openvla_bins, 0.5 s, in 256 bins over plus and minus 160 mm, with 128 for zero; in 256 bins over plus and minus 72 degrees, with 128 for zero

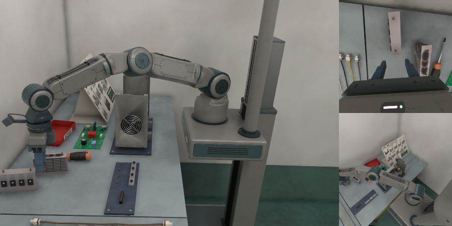R -412 161 984, -11 92 37, -22 -38 90, 53. Base. Camera 639, 6 -92 -38

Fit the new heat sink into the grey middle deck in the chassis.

96 135 129 123 120 147 122 128 128 128
